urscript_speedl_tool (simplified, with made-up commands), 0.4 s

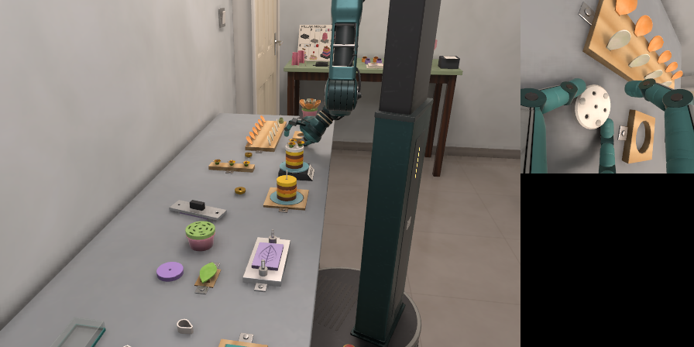R 110 531 1498, -60 61 52, 33 -40 85, 59, tips 0 -38 153, 29 17 151, -36 21 153. Base. Camera 560, -1 40 92, 100 1 0

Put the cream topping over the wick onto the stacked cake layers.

speedl(in_tool([0.007, 0.005, -0.006, 0.00, 0.00, 0.00]), a=5)
rq_move(186)
set_thumb([0.000, 0.005, -0.002])
set_index([-0.005, -0.002, -0.001])
set_middle([0.005, -0.003, -0.001])
set_base([0.000, 0.000, 0.000])
